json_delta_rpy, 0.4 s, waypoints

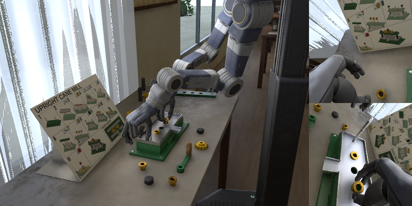R 386 46 77, 1 2 -100, 64 76 2, 21, tips 15 30 124, 24 66 125, 6 66 125, -10 43 56, -22 42 51. L 448 335 131, 0 0 -100, -91 -42 0, 44, tips 15 -17 124, 24 -76 125, 7 -76 125, -10 -40 66, -21 -40 60. Base. Camera 241 1200 622, 15 -91 -37, -99 -15 -3

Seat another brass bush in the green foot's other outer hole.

{"right": {"position": {"x": 0.3, "y": 0.2, "z": -6.0}, "grip": 0.07, "thumb": {"thumb_x": 2.7, "thumb_y": 17.2, "thumb_z": -5.1}, "index": {"index_x": -1.9, "index_y": -10.9, "index_z": -3.0}, "middle": {"middle_x": 0.1, "middle_y": -8.6, "middle_z": -3.0}, "ring": {"ring_x": -0.3, "ring_y": -0.6, "ring_z": 0.3}, "little": {"little_x": 0.4, "little_y": 0.0, "little_z": -0.1}}, "left": {"position": {"x": 0.1, "y": -0.1, "z": 0.0}, "thumb": {"thumb_x": 0.0, "thumb_y": -0.3, "thumb_z": -0.3}, "index": {"index_x": 0.0, "index_y": -0.4, "index_z": 0.0}, "middle": {"middle_x": 0.0, "middle_y": -0.4, "middle_z": 0.0}, "ring": {"ring_x": 0.0, "ring_y": -0.1, "ring_z": -0.1}, "little": {"little_x": -0.6, "little_y": 0.0, "little_z": -0.7}}, "base": {"forward": -0.1, "left": 0.1, "turn_left": 0.0}}
